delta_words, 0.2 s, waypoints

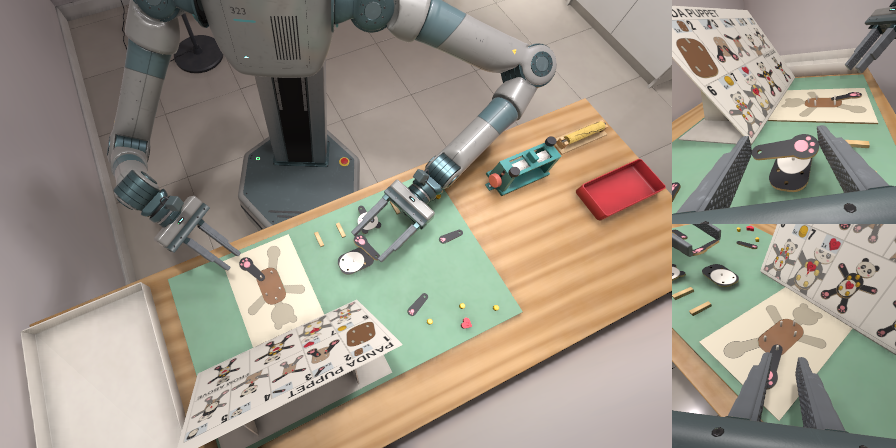R -251 913 296, 66 65 -39, -50 0 -86, 31. L 94 913 336, -71 28 -65, -68 0 73, 83. Base. Camera 1005, 1 92 39, 100 -1 0

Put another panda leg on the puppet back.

R right 0 L left 58 up 2 away 13 tipaway 1 cw 8 tipright 1 close 10 B500500500
